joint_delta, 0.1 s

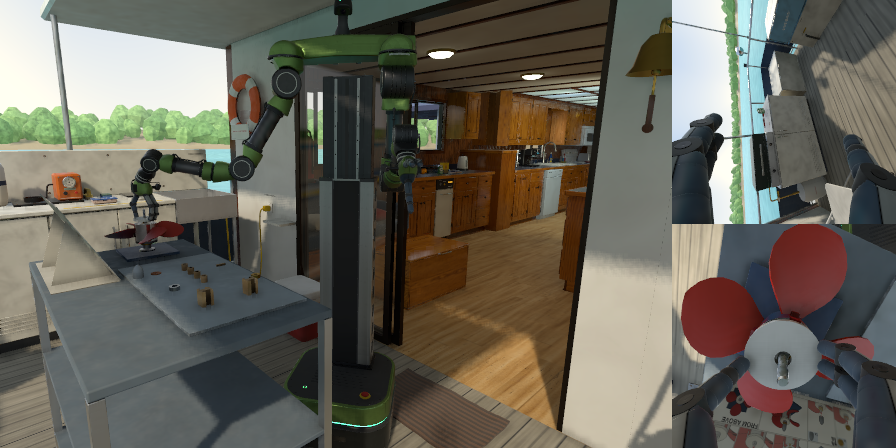R joints 67 23 78 -22 -69 -143, 279 -771 158, 1 1 -100, 20 98 1, 73, tips 0 -46 145, 12 44 147, -12 44 147. L joints 13 -14 140 0 -98 0, 495 312 332, 91 20 -37, -36 -8 -93, 126, tips 0 75 145, 12 -74 147, -12 -74 147. Torso joints 798. Base. Camera 1697 360 456, -96 -22 -20, -23 97 0

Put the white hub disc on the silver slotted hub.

R500497486497516507485t500509500i500492500m500492500 L500500500501500500500i500500500m500500500 B500500500
